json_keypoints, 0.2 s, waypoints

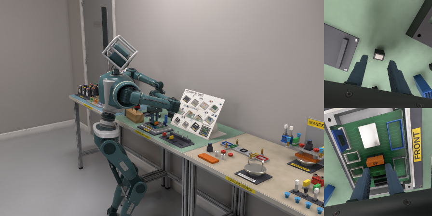R 302 -8 56, 0 0 -100, -95 -31 0, 29. L 416 239 64, 0 0 -100, 49 -87 0, 39. Base. Camera -421 -2356 880, 30 91 -28, 95 -32 0
{"right": {"points": [302.2, -7.6, 175.8, 325.2, -0.1, 55.8, 279.1, -15.3, 55.8]}, "left": {"points": [416.1, 238.9, 184.1, 430.3, 213.3, 64.0, 401.1, 264.9, 64.2]}, "base": [0.0, 0.0, 0.000]}

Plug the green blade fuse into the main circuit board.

{"right": {"points": [302.2, -7.6, 174.8, 332.0, 2.1, 54.8, 272.3, -17.6, 54.9]}, "left": {"points": [416.1, 239.0, 183.9, 430.3, 213.3, 63.8, 401.1, 264.9, 64.0]}, "base": [-0.1, 0.1, 0.000]}
